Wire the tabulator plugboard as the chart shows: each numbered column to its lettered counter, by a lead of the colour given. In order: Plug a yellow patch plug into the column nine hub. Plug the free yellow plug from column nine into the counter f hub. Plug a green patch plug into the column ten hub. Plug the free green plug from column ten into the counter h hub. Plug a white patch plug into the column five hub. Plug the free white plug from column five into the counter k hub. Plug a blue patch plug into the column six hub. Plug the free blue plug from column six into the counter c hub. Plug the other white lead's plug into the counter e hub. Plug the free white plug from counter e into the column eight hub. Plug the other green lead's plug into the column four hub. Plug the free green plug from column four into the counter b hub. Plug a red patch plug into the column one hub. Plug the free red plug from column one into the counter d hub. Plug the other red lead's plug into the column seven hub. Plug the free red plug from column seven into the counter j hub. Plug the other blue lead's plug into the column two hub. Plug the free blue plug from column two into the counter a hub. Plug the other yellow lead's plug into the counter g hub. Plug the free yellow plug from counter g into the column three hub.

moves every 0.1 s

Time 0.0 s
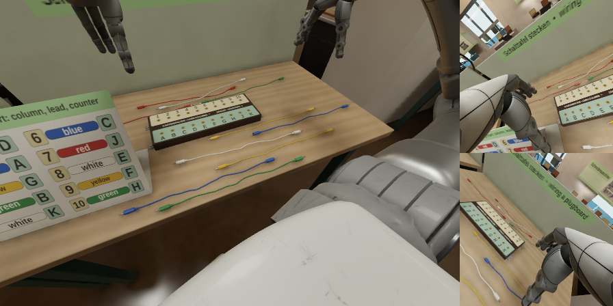C551 R559544379500600500439500580104t509490633i525612635m507613635r489613631e625553320 L444536345500600500561500420104t509510633i525388635m506387635r489387631e394495266 E463551

R500499498 L500499498
R500497498 L500498498
R500493498e500494500 L500494499e501496502
R500488499e500489500 L499488499e501490502
R500484498e500484500 L499483498e501485501
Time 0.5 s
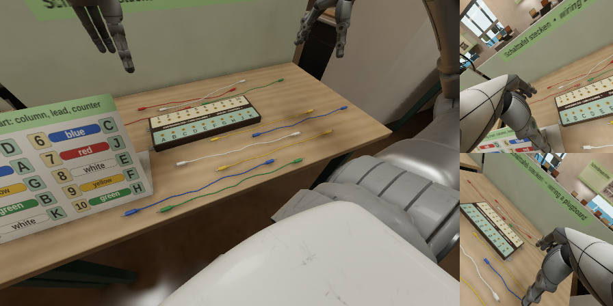C551 R559544379500600500439500580104t509490633i525612635m507613635r489613631e625554320 L444536345500600500561500420104t509510633i525388635m506387635r489387631e394495266 E463551

R499479498e500481501 L500480498e501482501
R499474498e499477501 L500475498e502479501
R500473499e499476501 L500474498e502478501
R500475498e500477501 L500475498e502479501
R500479498e500480500 L500479498e501481502
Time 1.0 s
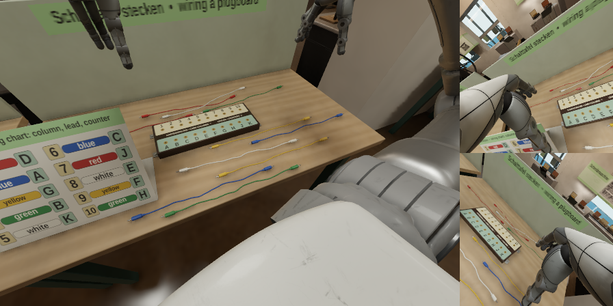C551 R559542379500600500439500580104t509490633i525612635m507613635r489613631e625553320 L444534345500600500561500421104t509510633i525388635m506387635r489387631e395495266 E463551

R500480498e500480500 L500480498e501481502
R500478499e500479500 L499479499e501480502
R500477499e500478500 L499477499e501479502
R500477498e500477500 L500477498e501479502
R499477498e500478500 L500477497e501479502
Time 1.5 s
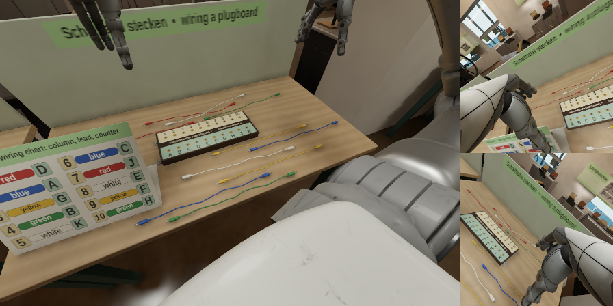C551 R559543379500600500439500580104t509490633i525612635m507613635r489613631e625553320 L444534345500600500561500420104t509510633i525388635m506387635r489387631e395495266 E463551

R499476498e500477500 L500477498e501479501
R500478498e500479500 L500479498e501480502
R500477498e500479500 L500478498e501479502
R500477498e500478500 L500477498e501478502
R500476498e500477500 L499476498e501478501
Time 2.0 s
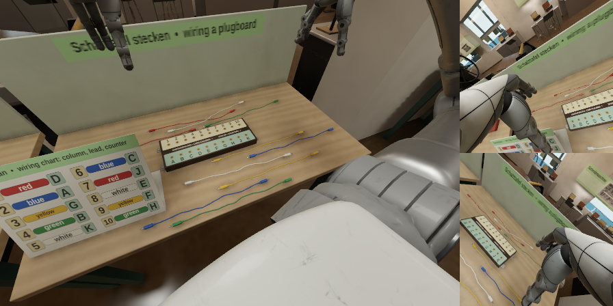C551 R559543379500600500439500580104t509490633i525612635m507613635r489613631e625554320 L444534344500600500561500420104t509510633i525388635m506387635r489387631e395495266 E463551

R500476498e500477500 L499477498e501479501
R499477498e500477500 L500477498e502480502
R499479498e500479500 L500479498e502481502
R500481498e500481500 L500481499e501482502
R500480498e500481500 L500480499e501481502
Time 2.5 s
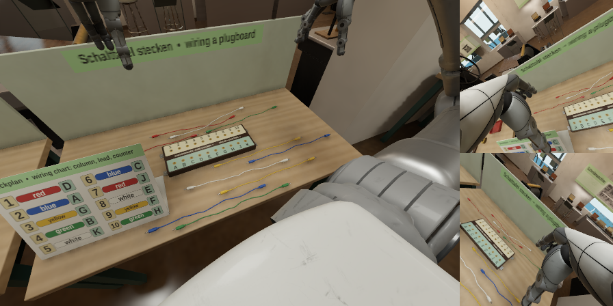C551 R559543379500600500439500580104t509490633i525612635m507613635r489613631e625553320 L444534345500600500561500420104t509510633i525388635m506387635r489387631e395495266 E463551

R500480498e500481500 L500481498e500481502
R500484498e501483499 L500485497e500483502
R500490498e501489499 L499490498e500490502
hold
hold
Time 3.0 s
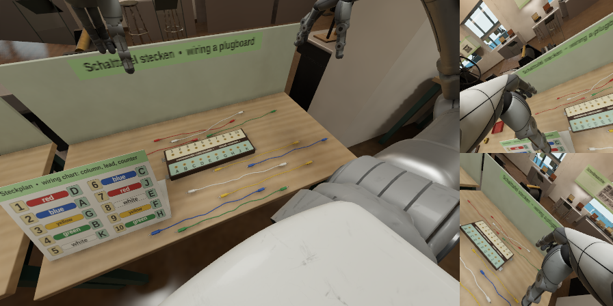C551 R559544379500600500439500580104t509490633i525612635m507613635r489613631e625553320 L444536345500600500561500420104t509510633i525388635m506387635r489387631e394494266 E463551

hold
hold
L500498497
B501500499
B507498493
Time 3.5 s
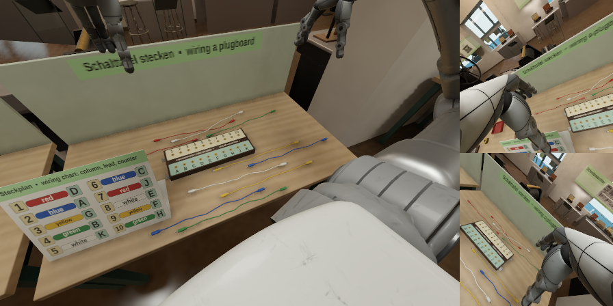C551 R559544379500600500439500580104t509490633i525612635m507613635r489613631e625553320 L444536345500600500561500421104t509510633i525388635m506387635r489387631e394494266 E463551

B518494481
B530490467
B539487457
B545485451
B547484449
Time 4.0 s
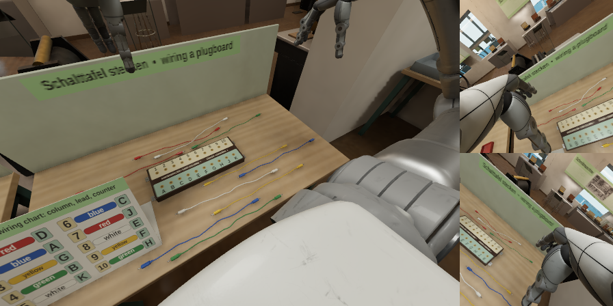C551 R559544380500600499439501580104t509490633i525612635m507613635r489613631e624553319 L444536345500600499561500420104t509510633i525388635m506387635r489387631e395495261 E463551

R500497496 B545485451
B538488459
B528491469
B516495482
hold
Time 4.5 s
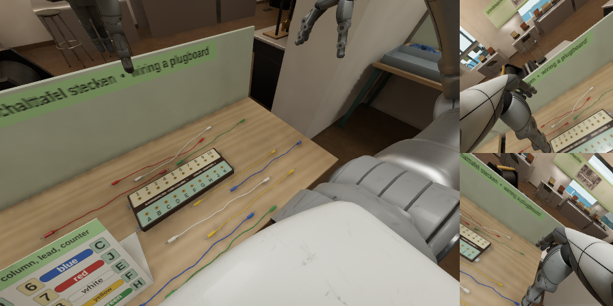C551 R559544378500600499439500580104t509490633i525612635m507613635r489613631e625553318 L444536344500600499561500421104t509510633i525388635m507387635r489387631e394494263 E463551

hold
hold
hold
hold
hold
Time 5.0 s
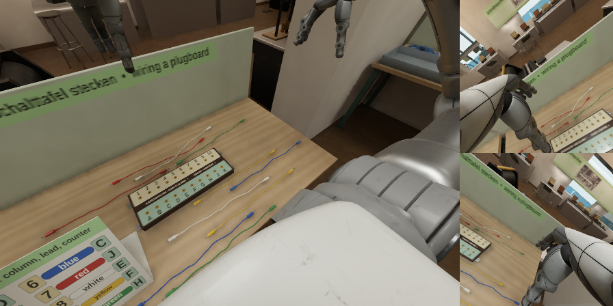C551 R559544379500600500439500580104t509490633i525612635m507613635r489613631e625553320 L444536345500600500561500420104t509510633i525388635m506387635r489387631e394494266 E463551

hold
hold
hold
hold
E509503
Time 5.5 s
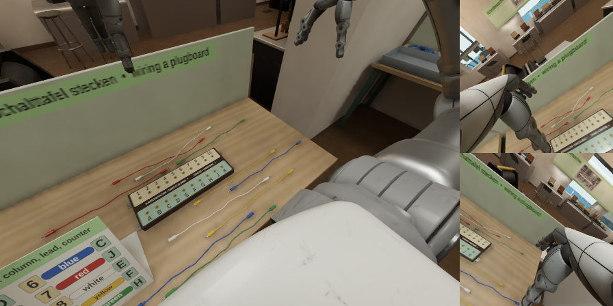C551 R559544379500600500439500580104t509490633i525612635m507613635r489613631e625553320 L444535345500600500561500420104t509510633i525388635m506387635r489387631e394494266 E463551

E533510
E564519
E588526
E593528
E575523
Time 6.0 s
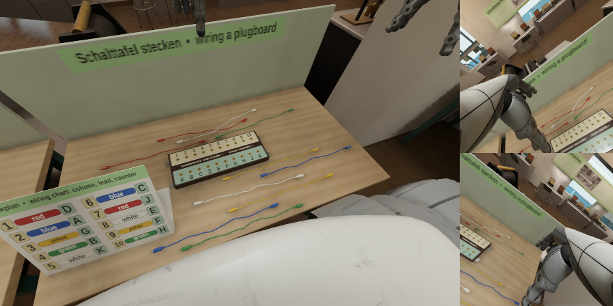C557 R608542350500600500472500596104t509490633i525612635m507613635r489613631e648551271 L488533358500600500529500404104t509510633i525388635m506387635r489387631e414492302 E483557

hold
hold
hold
hold
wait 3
Rm500499500
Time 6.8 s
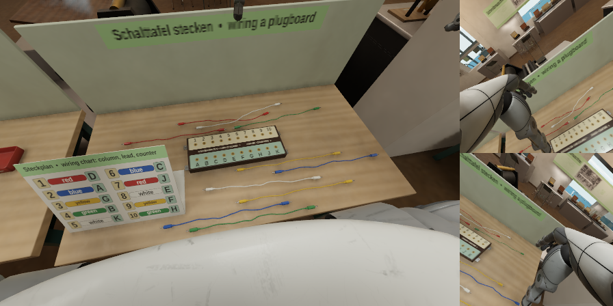C559 R620541338500600500482500598104t509490633i525612635m507613635r489613631e652550255 L502533359500600500518500402104t509510633i525388635m506387635r489387631e422492312 E490559

Ri498500500m499487501r500493501
Ri495500500m498454486r499465497
Ri493500499m499443464r500436470
Ri494500499m501456452r500443450
Rm501482465r503473448
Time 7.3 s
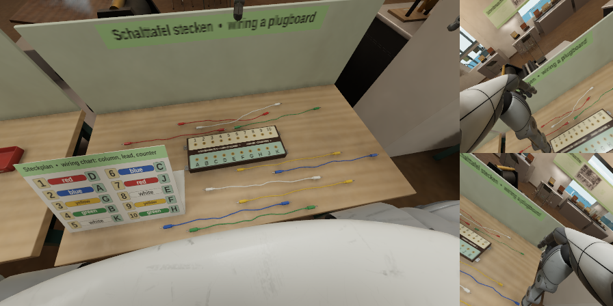C559 R620541338500600500482500598076t509490633i518612634m505552600r488548601e652550255 L502533359500600500518500402104t509510633i525388635m506387635r489387631e422492312 E490559

Rm501495485
Rm501499493r500501490
Rm501500495r500500497
hold
Rm500500499 Li499500500m500505500r500501500
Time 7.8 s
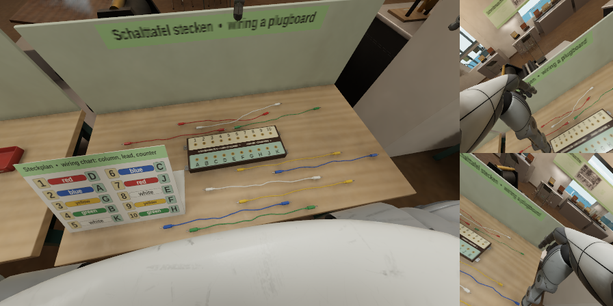C559 R620541338500600500482500598073t509490633i516612634m507547580r489543572e652550255 L502533359500600500518500402104t509510633i525388635m506387635r489387631e422492312 E490559

Li496500500m499530495r499519501
Li494500500m499557473r499551488
Li493500500m500553455r500565456
Lm501529455r501544447
Lm501509474r502515461
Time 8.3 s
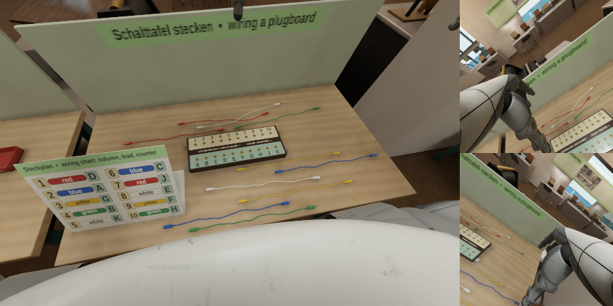C559 R620541338500600500482500598073t509490633i516612634m507547580r489543571e652550255 L502533359500600500518500402074t509510633i517388634m506451591r488456590e422492312 E490559

hold
Lm500500497r501500493
Lr500499495
Lm500500499
hold
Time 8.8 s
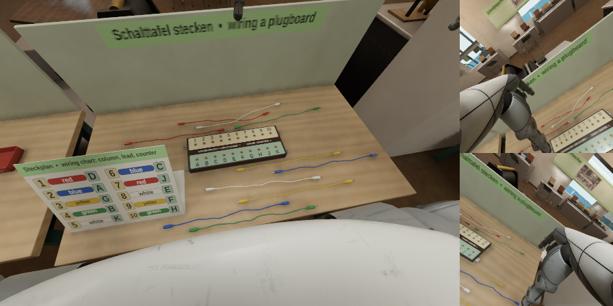C559 R620541338500600500482500598073t509490633i516612634m507547580r489543571e652550255 L502533359500600500518500402074t509510633i516388634m506453580r489456571e422492312 E490559

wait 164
R498500499500499500500t500502501i500498501
R495505502500493499500t501506501i500491502
R490513507501486498500t502509500i500488501
R483524515501482497500t502510500i500487500
R476534521502480497500t501507500i500489497
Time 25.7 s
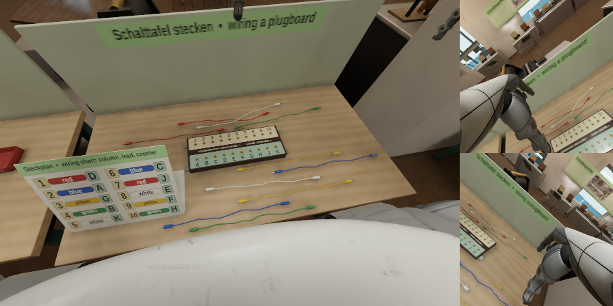C559 R616547342503600500465501594058t510499635i517599635m507547580r489543571e652551256 L502533359500600500518500402074t509510633i516388634m506453580r489456571e422492312 E490559

R471540524502480497500i500490494
R468543523502480497500t501502499i500491492
R464543520503482498500t501506499i500491491
R460541515503483499500t502509496i500491494
R455539510503484499500t502510493i500490498e498491513 Le502501501
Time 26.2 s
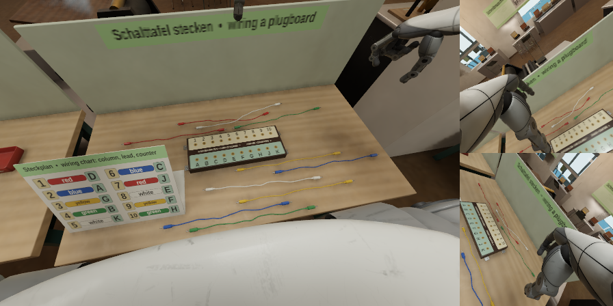C559 R599570354507600504435502576039t512509633i517581624m507547580r489543571e651551261 L502533359500600500518500402074t509510633i516388634m506453580r489456571e422492311 E490559

R452537507503485499500t503509491i501493500e498486516
R450535504503486499500t502509492i500495500e496486520
R448534501503487500500t502509495i501496499e494492525
R448532499503487501500t501508498i500497500e493508529
R448531497503488501500t501507500i500498500e490529533
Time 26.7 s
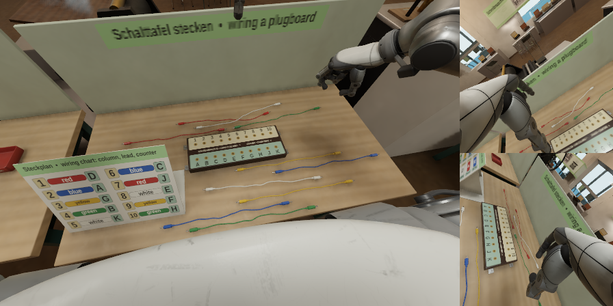C559 R574589357509599510418502557020t515523622i518572623m507547580r489543571e649545273 L502533359500600500518500402074t509510633i516388634m506453580r489456571e422491311 E490559

R447531496503489500500t501506500e486545537
R446530495502489500500t500501499i501495498m500500499r500500499e481553538
R445530493502488501500t500501500i500499500m499500500r500501500e476553536
R446531491503488500500t500502500i500501500m500500501r500500501
R448532490503488500500m500500501r500500501
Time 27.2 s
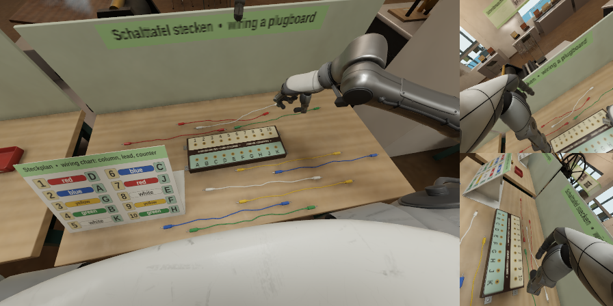C559 R546606355507599515408501539014t516528622i518571623m506547580r489544571e638570292 L502533359500600500518500402074t509510633i516388634m506453580r489456571e422491311 E490559

R450534488502487500500t500501500
R454536485502486500500
R457538483503485500500
R462541479503485500500
R467543474503484500500
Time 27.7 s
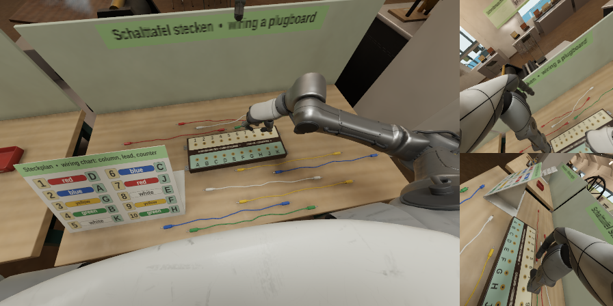C559 R522627347504598520401501514014t516530622i518572623m507547581r489543572e623592300 L502533359500600500518500402074t509510633i516388634m506453580r489456571e423491311 E490559

R474545470503483501500
R480546468503483501500
R485545471503484501500
R488542477503486501500
R492537486502492500500
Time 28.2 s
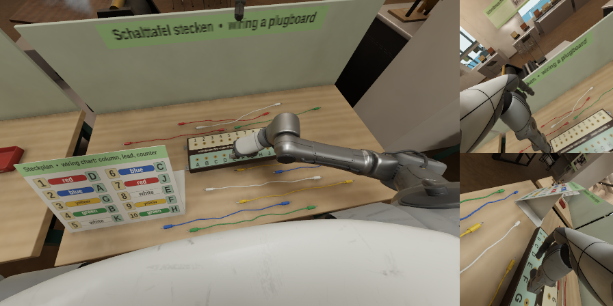C559 R512651333496597525401500484014t516530622i518572623m507547581r489543572e618604294 L502533359500600500518500402074t509510633i516388634m506453580r489456571e423491312 E490559

R495529493500497500500
R497516497
hold
hold
hold
hold
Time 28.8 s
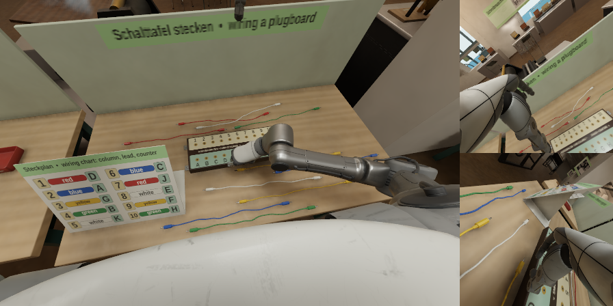C559 R510659332495597525402500482014t516530622i518572623m507547581r489543572e616608292 L502533359500600500518500402074t509510633i516388634m506453580r489456571e423491312 E490559

hold
R499498499
hold
hold
R499499498
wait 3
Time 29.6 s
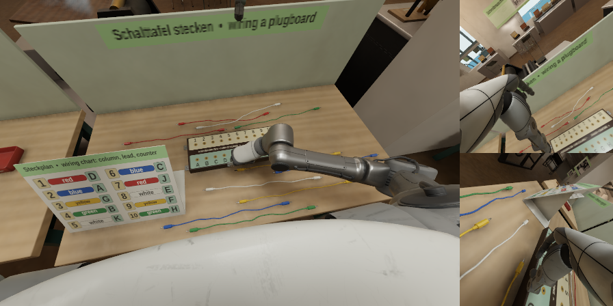C559 R510659331495597525402500482014t516530622i518572623m507547581r489543572e616608292 L502533359500600500518500402074t509510633i516388634m506453580r489456571e423491311 E490559

R499507502501500500500
R498515504t500504500i500496500e494508497
R498519504
R498519504t501504500i501496500
R498519503t501504500i501495500
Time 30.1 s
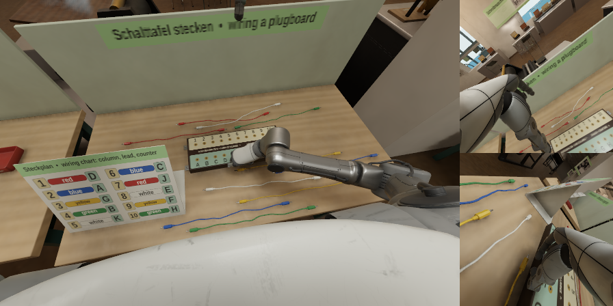C559 R510666334495597525402500482008t517533622i518568623m507547580r489543572e614611291 L502533359500600500518500402074t509510633i516388634m506453580r489456571e423491311 E490559

R499518501t500501500i500499500
R499513500t500506499i500495498m500500498r500500498
R500508499t501512496i502488495m500500496r500500497
R501508494t502517494i503484493r500500497
R503507488t501512496i502489495m500500496r500500497
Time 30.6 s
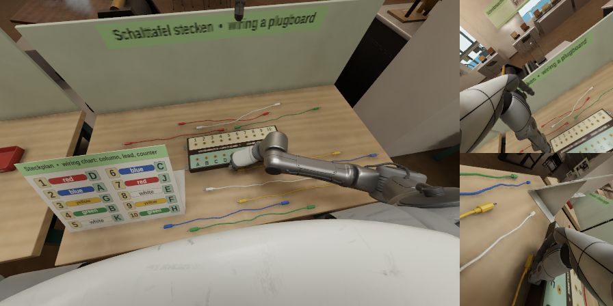C559 R510672334494596526402499481000t519545619i520557620m507547577r489543569e613613289 L502533359500600500518500402074t509510633i516388634m506453580r489456571e423492312 E490559

R502502487t498493503i498507504m500500503r500500502
R502499484i498508504m500500502
R502499483m500500502
R503500482t499496502i499505503m500500502r500500501
R503501483t499497501
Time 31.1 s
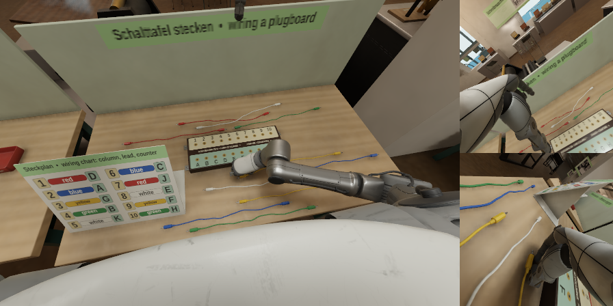C559 R511672326495596526402500482001t518538622i519563623m507547579r489543571e616614283 L502533359500600500518500402074t509510633i516388634m506453580r489456571e423491312 E490559

R502501485i499503502
R501497492
R500491499t499498500i499505501
R499483503t499495500i499507501
R498477503t499494499i499506499
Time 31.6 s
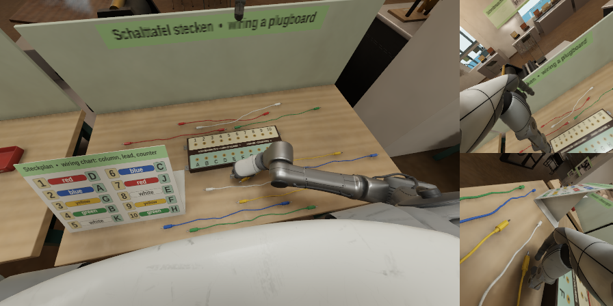C559 R512668323495597526402500482007t517534623i518569625m507547580r489543571e617613282 L502533359500600500518500402074t509510633i516388634m506453580r489456571e423491312 E490559

R499475502
R499478500t500498500i500501499
R499487499
hold
hold
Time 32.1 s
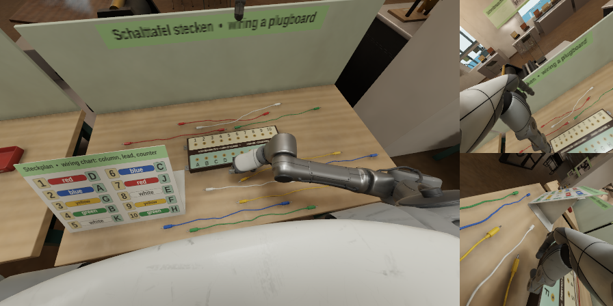C559 R511660324495597526402500482013t516530622i518572624m507547580r489543571e618610286 L502533359500600500518500402074t509510633i516388634m506453580r489456571e423491312 E490559

hold
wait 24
R499485500
R499473505e501491512
R497473520
R495481535498503499500
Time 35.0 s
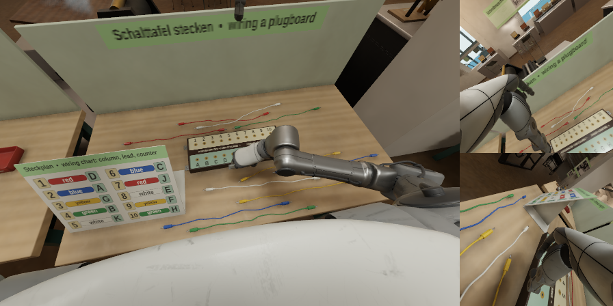C559 R511652328495596526402500482013t516530622i518572624m507547580r489543571e618607291 L502533359500600500518500402074t509510633i516388634m506453580r489456571e423492312 E490559

R496489541492512499500
R499495537486520499500
R503498526484524500500
R507499515484526502500
R509499505484526503500
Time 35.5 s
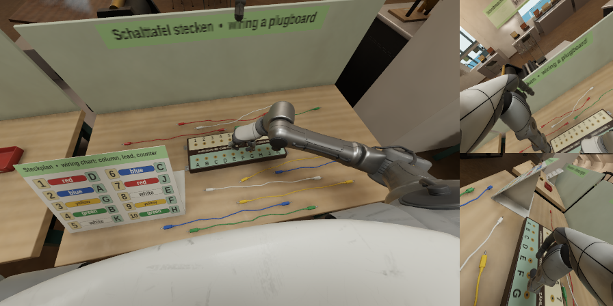C559 R512650343500600503401500517013t516530622i518572624m507547580r489543571e613606298 L502533359500600500518500402074t509510633i516388634m506453580r489456571e423491311 E490559

R511500499485525504500
R512501495485525506500
R512503490486525507500
R512504484487525508500
R511505478487524510500e507519454
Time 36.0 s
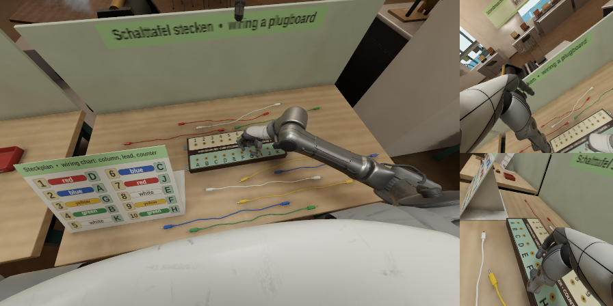C559 R518651339483596478420500560013t516530622i518572624m507547580r489543571e617612284 L502533359500600500518500402074t509510633i516388634m506453580r489456571e423491311 E490559

R511507472488524511500
R511510468489524512500 L499499498
R509512468491523512500
R505515471493520511500
R500519478496513507500
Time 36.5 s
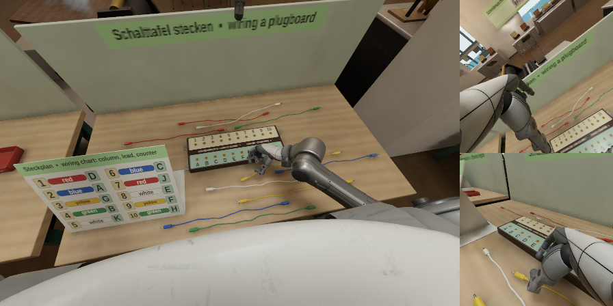C559 R522656325452584474452500588013t516530622i518572624m507547580r489543571e618621251 L502533359500600500518500402074t509510633i516388634m506453580r489456571e422492312 E490559

R496521484499506503500
R496514491500502501500
hold
hold
hold
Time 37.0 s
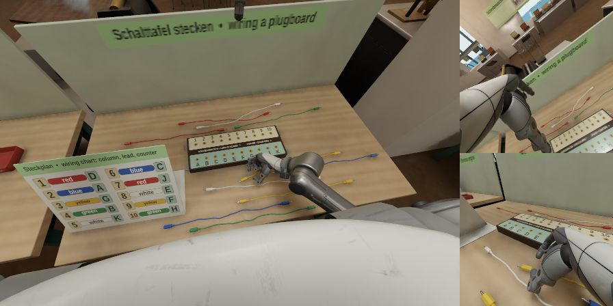C559 R521662321448582475457500590013t516530622i518572624m507547580r489543571e615624242 L502533360500600500518500402074t509510633i516388634m506453580r489456571e423492312 E490559

R499499499
hold
hold
hold
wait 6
R497500498
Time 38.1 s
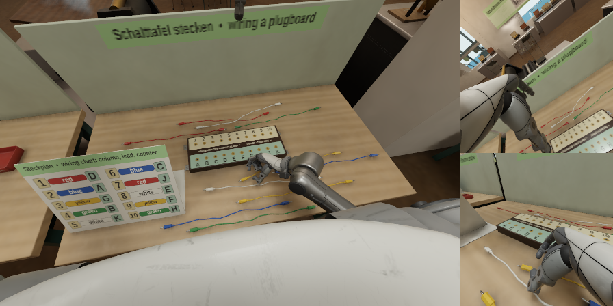C559 R521662321449582475457500590013t516530622i518572624m507547580r489543571e615624243 L502533359500600500518500402074t509510633i516388634m506453580r489456571e423492312 E490559

R495502498
R494502498
R493502499
R494502499
R495503498
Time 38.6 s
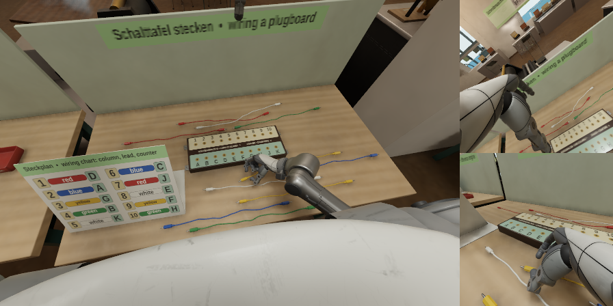C559 R518663320448582475456500590013t516530622i518572624m507547580r489543571e612626243 L502533359500600500518500402074t509510633i516388634m506453580r489456571e423492312 E490559

R496503498
R496504498
R495504498
R495504498499500500500
R497504499
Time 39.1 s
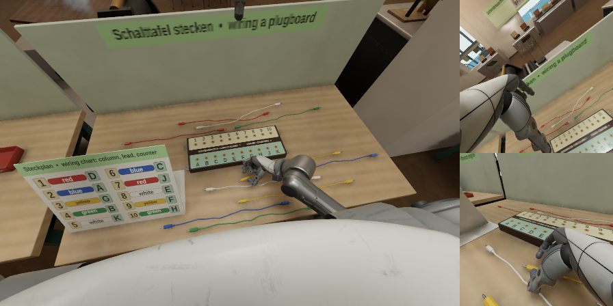C559 R516666320448582475456501590013t516530622i518572624m507547580r489543571e610627242 L502533359500600500518500402074t509510633i516388634m506453580r489456571e423492312 E490559

R498504499
R498505499
R498505499
R498504499
R498504499
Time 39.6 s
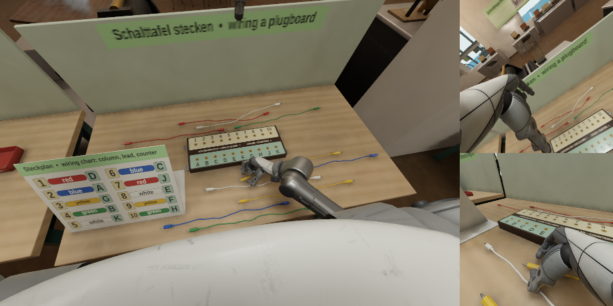C559 R515669320448582474456501590013t516530622i518572624m507547580r489543571e609628242 L502533359500600500518500402074t509510633i516388634m506453580r489456571e423492312 E490559

R498505499
R498505499
R499503499
R499502499
R500502498
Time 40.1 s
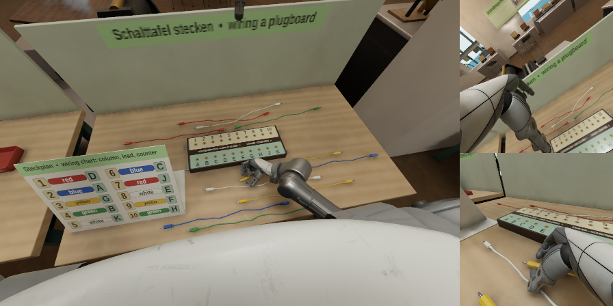C559 R515671320448582475456501590013t516530622i518572624m507547580r489543571e608628242 L502533359500600500518500402074t509510633i516388634m506453580r489456571e423492312 E490559

hold
R499501499
R499502499
R499502499
R500502499
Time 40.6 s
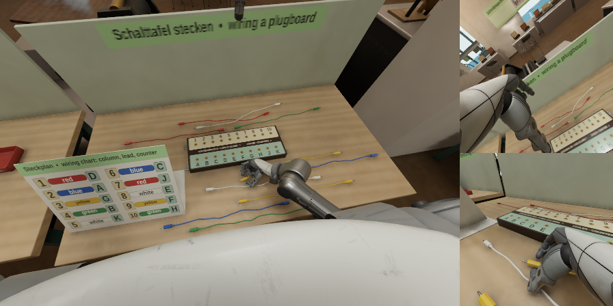C559 R515672320448582475456500590013t516530622i518572624m507547580r489543571e608628242 L502533360500600500518500402074t509510633i516388634m506453580r489456571e423492312 E490559

R500503499
R499499499
hold
hold
hold
hold
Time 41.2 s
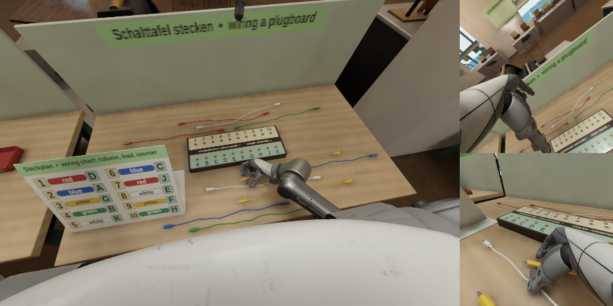C559 R515672320448582475457501590013t516530622i518572624m507547580r489543571e608628242 L502533360500600500518500402074t509510633i516388634m506453580r489456571e423492312 E490559

hold
Rt500499500
R500500499
R500501499501500500500
R499502499t500503500i500497500
Rt501504500i501495500
hold
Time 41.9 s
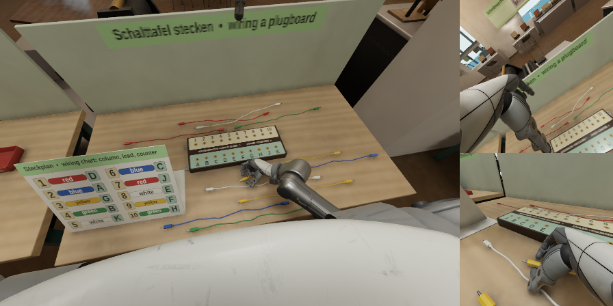C559 R515672320448582475456500590010t517532622i518569623m507547580r489543571e608628242 L502533360500600500518500402074t509510633i516388634m506453580r489456571e423492312 E490559

Rt500504500i500495500
Rt500503501i500496501
Rt500503501i500496501
Rt500504500i500495500
Rt501504500i501495500
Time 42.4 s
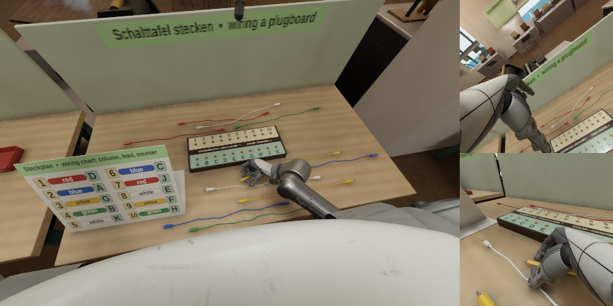C559 R515672320448582475456500590002t517536622i519563624m507547580r489543571e608628242 L502533360500600500518500402074t509510633i516388634m506453580r489456571e423492312 E490559

R500501499500501500500t500501500i500499500
Rt500504499i501495498m500500499r500500499
Rt501509497i502491495m500500497r500500497
Rt501513495i502487493m500500496
Rt501513495i502487493m500500496r500500497
